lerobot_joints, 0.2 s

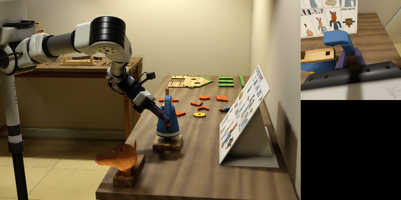R joints 24 105 -117 134 -141 89 113, 684 164 139, 77 -12 -63, 2 -98 21, 24. Torso joints 661. Base. Camera 895 -1262 594, -17 95 -26, 98 17 -2
{"j1.pos": 24.4, "j2.pos": 105.3, "j3.pos": -116.5, "j4.pos": 133.7, "j5.pos": -141.3, "j6.pos": 89.5, "j7.pos": 113.2, "grip.pos": 22, "t1.pos": 660.6, "forward.pos": 0.0, "left.pos": 0.0, "turn_left.pos": 0.0}

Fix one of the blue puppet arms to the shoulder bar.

{"j1.pos": 23.0, "j2.pos": 104.3, "j3.pos": -116.2, "j4.pos": 134.0, "j5.pos": -140.7, "j6.pos": 91.3, "j7.pos": 114.5, "grip.pos": 17, "t1.pos": 660.5, "forward.pos": 0.0, "left.pos": 0.1, "turn_left.pos": 0.0}
